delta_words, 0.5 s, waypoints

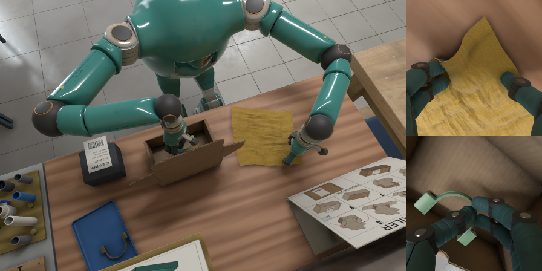R -71 793 262, 5 99 -13, -51 -8 -86, 0, tips 0 -7 144, 12 6 147, -12 7 146. L 324 849 263, 0 100 1, -52 1 -86, 60, tips 0 39 146, 12 -38 146, -12 -38 147. Base. Camera 1646, 1 93 36, 100 -1 0

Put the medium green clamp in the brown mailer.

R right 2 down 48 near 2 tipaway 0t500514493i500486493m500489495 L right 2 down 12 tipleft 1 open 3t500500500i500499500m500497502 B500500500
